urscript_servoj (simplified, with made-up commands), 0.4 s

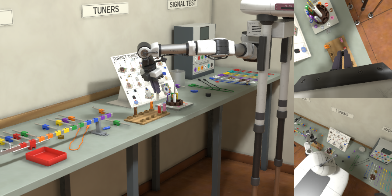R joints -92 101 100 54 61 105 139, 504 529 138, -7 -36 -93, -98 20 -1, 8. Torso joints 564. Base. Camera -793 2336 659, 58 -78 -24, -80 -60 -1
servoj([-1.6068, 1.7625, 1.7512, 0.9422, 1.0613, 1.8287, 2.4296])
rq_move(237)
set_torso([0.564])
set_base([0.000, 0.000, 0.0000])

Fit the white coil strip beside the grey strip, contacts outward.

servoj([-1.6507, 1.8211, 1.6819, 1.3970, 1.1122, 1.8428, 2.6296])
rq_move(243)
set_base([0.000, 0.000, -0.0002])
